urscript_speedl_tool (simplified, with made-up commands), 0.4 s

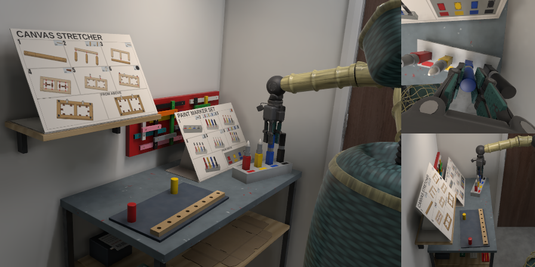R 330 407 1539, 1 100 1, 85 -1 53, 24. Base. Camera 1368, 1 25 97, 100 -5 0

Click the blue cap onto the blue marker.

speedl(in_tool([0.002, 0.001, -0.038, 0.00, 0.00, 0.00]), a=5)
rq_move(225)
set_base([0.000, 0.000, 0.000])
